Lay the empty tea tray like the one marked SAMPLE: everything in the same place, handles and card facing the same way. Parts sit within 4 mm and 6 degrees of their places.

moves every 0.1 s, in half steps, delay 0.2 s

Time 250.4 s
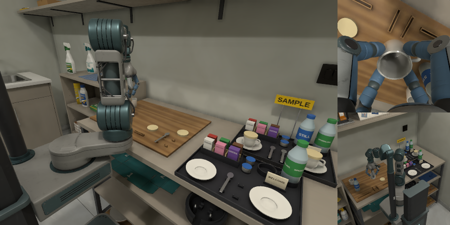C523 R451564460500600501450500587046t500469657i533500657m500534657r467500657e457499388

R519486454497538501500
R518486455499538502500
R521488454500538500500
R521488454500538500500
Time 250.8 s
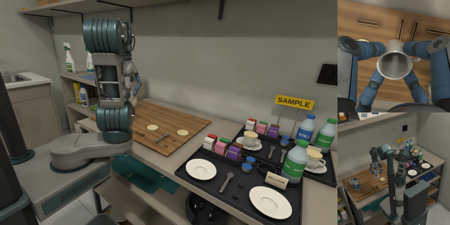C523 R455561450500600500477500597046t500469657i533500657m500534657r467500657e458499378

R523490455498540499500
R522490457498540499500
R522492457500538500500
R524492457500538500500e498502460
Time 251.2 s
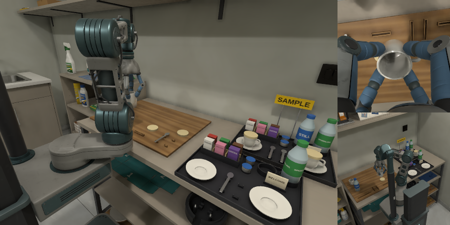C523 R460559441500600500506500600046t500469657i533500657m500534657r467500657e458501369

R527494456500538500500
R526496458498538499500
R526496458498538499500
R528496458500538500500
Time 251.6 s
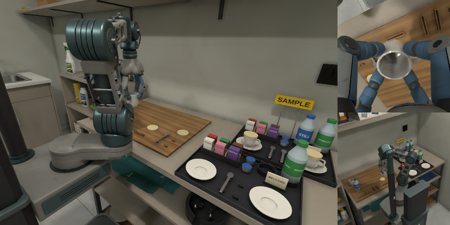C523 R465558432500600500534500594046t500469657i533500657m500534657r467500657e457502360

R530496459500538500500t500512496i481501492r518501493e478506470
R529498461500538500500i481501492r518501493e476506476
R529500461498538499500i481501493r518501493e478504478
R532500460498538499500i481501492r518501493e475500479
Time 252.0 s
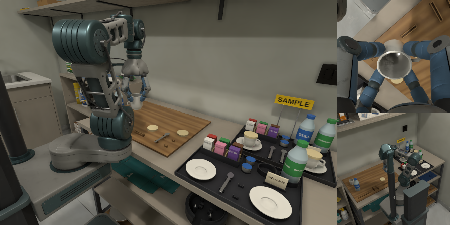C523 R471557423500600500559500581046t500469657i533500657m500534657r467500657e453503354

R534500460500538500500i481501492r518501493
R532502464500538500500i481501492r518501493
R532502464500538500500i481501492r518501493
R535502463500540500500i481501492r518501493
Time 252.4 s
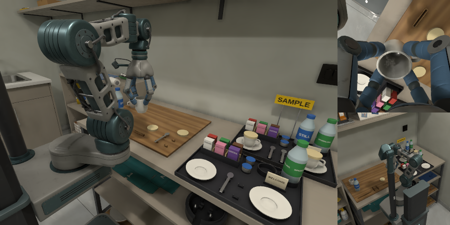C523 R478557415500600500579500561046t500469657i533500657m500534657r467500657e448503350

R535504463500540500500i481501492r518501493
R536506465498538499500i481501492r518501493
R537506468498538499500i481501492r518501493
R538508466501538498500i481501492r518501493
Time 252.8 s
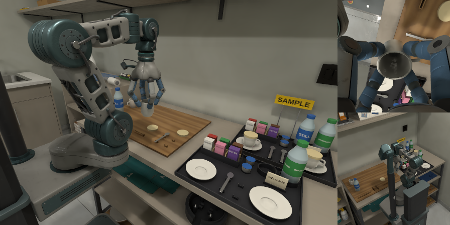C523 R485558407500600500593500536046t500469657i533500657m500534657r467500657e444503349

R538508466501538498500i481501492r518501493
R537510468500538500500i481501493r518501493e497488501
R539512468500538500500i481502493r518502493
R540512467500538500500i481502492r518502493
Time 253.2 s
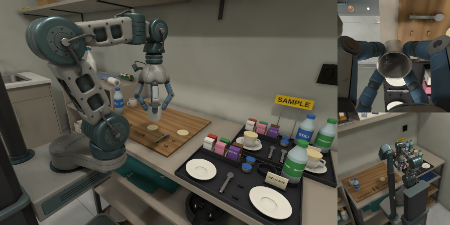C523 R493559400500600500600500508046t500469657i533500657m500534657r467500657e441501350

R541510471501540498500i481502492r518502493
R540512473501540498500i481502492r518502493
R541512471500538500500i481502492r518502493
R543512472500538500500i481502492r518502493
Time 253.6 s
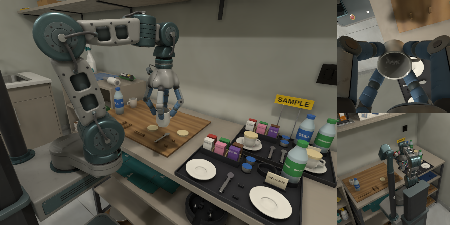C523 R502562393500600500598500479046t500469657i533500657m500534657r467500657e442500353

R542516473501538498500i481502492r518502493
R540518473499538497500i481502492r518502493
R542518473498538499500i481502492r518502493
R543520476500538500500i481502492r518502493
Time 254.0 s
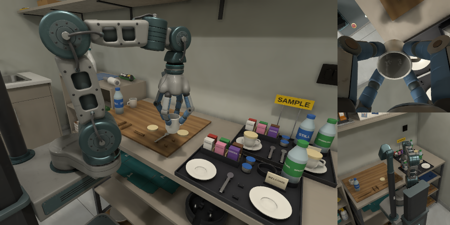C523 R511565387500600500588500452046t500469657i533500657m500534657r467500657e446499356

R543522476501538498500i481502492r518502493
R541524475501538498500i481502492r518502493
R543526478498540499500i481502492r518502493
R542528480498540499500i481502492r518502493e536500505
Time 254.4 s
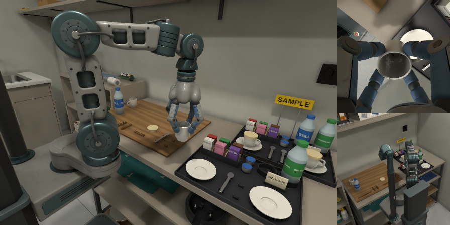C523 R520570382500600500571500430046t500469657i533500657m500534657r467500657e452499359

R540532481501538498500i481502492r518502493
R538536479501538498500i481502492r518502493
R539540483500538500500i481502492r518502493
R536546486500538500500i481502492r518502493
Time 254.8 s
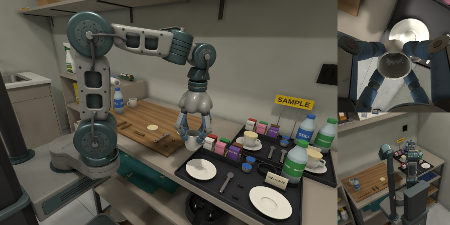C523 R529577377500600500548500412046t500469657i533500657m500534657r467500657e460499360

R530550486499534497500i481502492r518502493
R520552490499530497500i481502492r518502493
R514548494501524498500i481502492r518502493
R507540498500518500500i481502492r518502493
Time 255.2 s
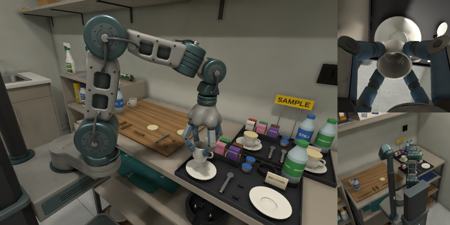C523 R535588374500600500524500403046t500469657i533500657m500534657r467500657e468500362

R503526499500512500500i481502492r518502493
R502512501i481502492r518502493
Rt500512496i481502492r518502493
Ri481502492r518502493
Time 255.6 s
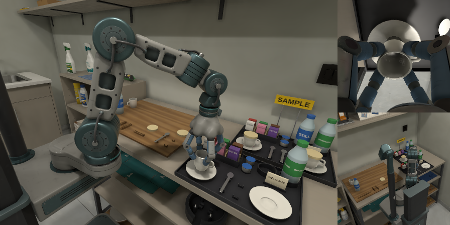C523 R536594374500600500514500401046t500469657i533500657m500534657r467500657e471501363

Ri481502492r518502493
R498504499i481502492r518502493
R500512500i481502492r518502493
R500516500i481502492r518502493
R499516502i481502492r518502493
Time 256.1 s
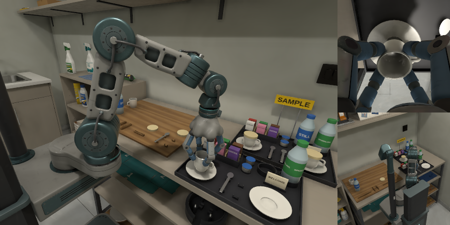C523 R536595374500600500514500401046t500469658i533500657m500534657r467500657e471501363

R499512502i481502492r518502493
R500506500i481502492r518502493
Ri481502492r518502493
Ri481502492r518502493
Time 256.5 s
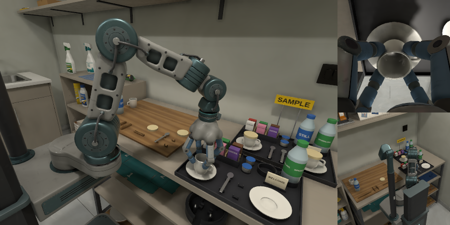C523 R536598374500600500514500401046t500469658i533500657m500534657r467500657e472501363

R500500500500502500500i481502492r518502493
Ri481502492r518502493
Ri481502492r518502493
Rt500506498i490501497m500490497r509501497
Rt500500499i501500500m500501500r501500500
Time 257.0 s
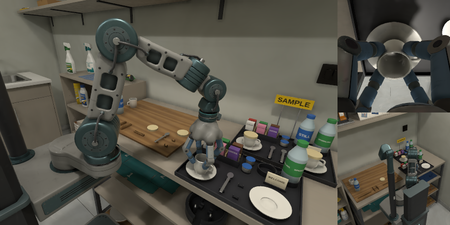C523 R536598374500600500514500401050t500467657i535500658m500536657r466500657e472501363

Rt500498500i502500500m500502500r498500500
Rt500496500i504500500m500504500r496500500
Rt500489500i510500500m500510500r490500500
Rt500485500i513500500m500513500r486500500
Rt500490500i509500500m500508500r490500500
Rr495500500
hold
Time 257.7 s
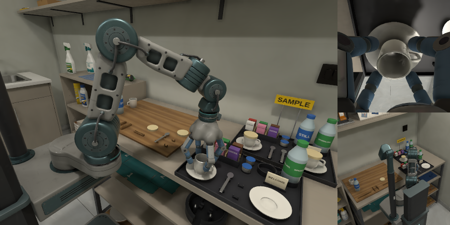C523 R536598374500600500514500401074t500453658i546500658m500547657r454500658e472501363

hold
R500492500
R500476500
R497464503500498500500
R496460507500494500500
R489464522500490500500
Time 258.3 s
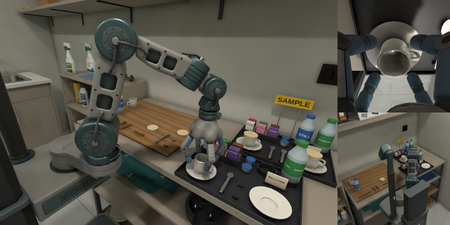C523 R536595374500600500514500401075t500453658i547500658m500547657r453500658e470501363

R477470541500486500500
R464476562500482500500e471496505
R454480578500480500500
R449482587500478500500
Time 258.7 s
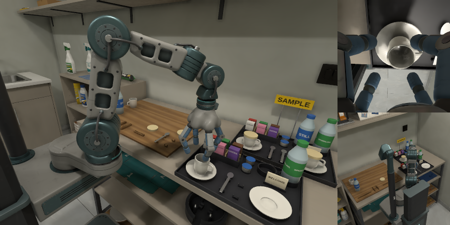C523 R533587380500600500522500402075t500453658i547500658m500547657r453500658e465500364

R445486594500478500500
R444488596499478502500
R444488596499478502500
R444490598501480503500
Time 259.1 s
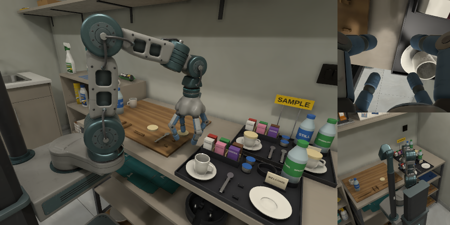C523 R522584399501600500537499407075t500453658i547500658m500547657r453500658e459499368

R444492596502480501500
R443494595502480501500
R443494595500480500500e510500528
R444494596499480502500
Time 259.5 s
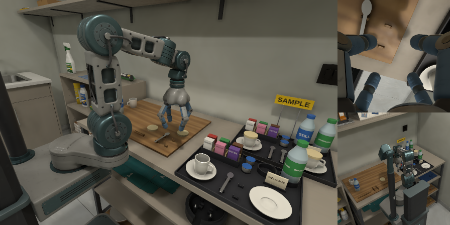C523 R510582419501600500551499414075t500453658i547500658m500547657r453500658e458499373

R444496596501480503500
R444498598502480501500
R444498598502480501500
R445498594500480500500
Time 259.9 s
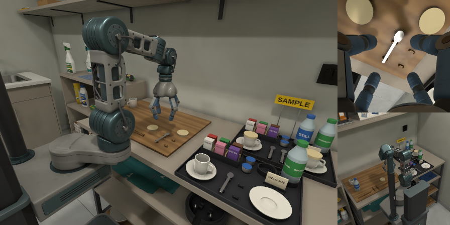C523 R498581440500600500563500422075t500453658i547500658m500547657r453500658e460499382

R444498596500480500500
R443498595502480501500
R444500596502482501500
R444500596502482501500
